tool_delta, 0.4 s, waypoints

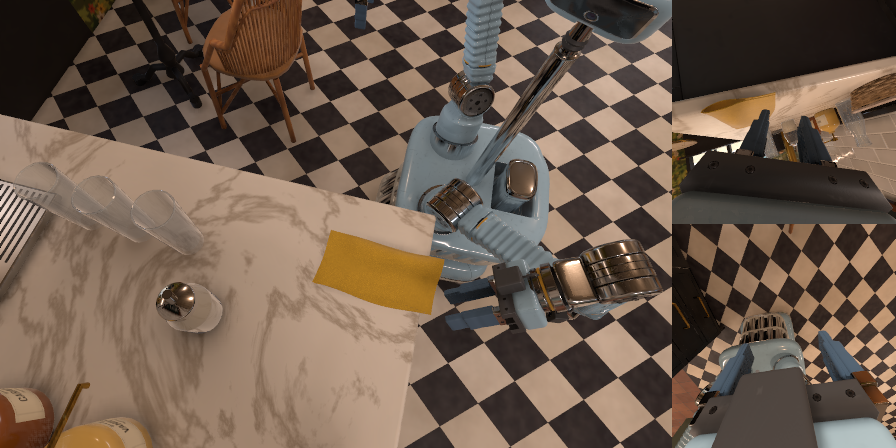R 81 692 905, 0 100 0, 25 0 97, 94. L 195 593 91, -80 58 -12, -19 -44 -88, 40. Camera 1581, 0 93 37, 100 0 0

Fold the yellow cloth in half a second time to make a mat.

R500500500500500500500 L507498491480516526500
